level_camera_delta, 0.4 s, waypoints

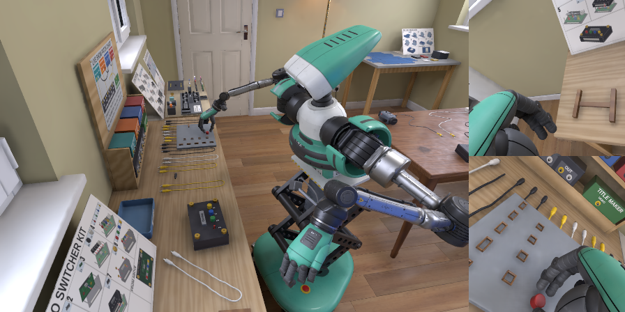R -151 770 1477, -1 100 0, -98 -1 -18, 21, tips 15 29 124, 24 65 125, 7 65 125, -10 40 66, -21 39 59. L 149 600 421, -1 100 -1, 71 1 70, 25, tips 15 -27 125, 24 -67 126, 6 -67 126, -10 -41 66, -21 -39 60. Base. Camera 805, 0 54 84, 100 -1 0

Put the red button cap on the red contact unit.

R500508500500500500499t500500500i500500500m500500500r500500500l500500500 L500500500500500500501t500500500m500500500r500500500l500500500 B500500500
